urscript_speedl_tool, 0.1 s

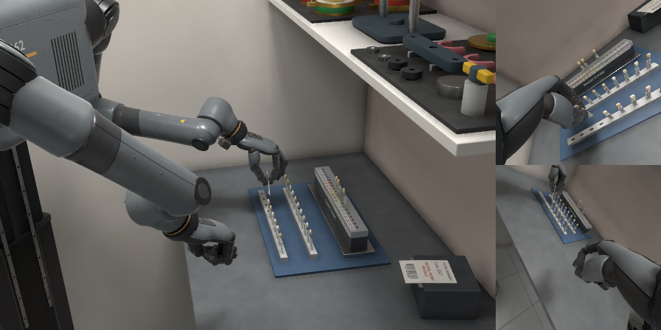R -94 647 881, 1 100 0, 78 0 62, 0, tips 36 77 95, 30 110 121, 6 41 65, -13 37 59. L 24 690 1323, 10 100 1, -98 10 -20, 8, tips 24 -40 123, 24 -54 123, 6 -76 125, -15 -76 121. Base. Camera 804, -2 44 90, 100 4 0

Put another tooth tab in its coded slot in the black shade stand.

speedl(in_tool([0.000, 0.000, 0.000, 0.00, 0.00, 0.00]), a=5) # right
rq_move(255) # right
set_thumb([0.000, 0.000, 0.000]) # right
set_index([0.000, 0.000, 0.000]) # right
set_middle([0.000, 0.000, 0.000]) # right
set_ring([0.000, 0.000, 0.000]) # right
speedl(in_tool([-0.049, -0.191, -0.085, 0.00, 0.00, 0.00]), a=5) # left
rq_move(255) # left
set_thumb([0.000, 0.000, 0.000]) # left
set_index([0.000, 0.000, 0.000]) # left
set_middle([0.000, 0.000, 0.000]) # left
set_ring([0.000, 0.000, 0.000]) # left
set_base([0.000, 0.000, 0.00])
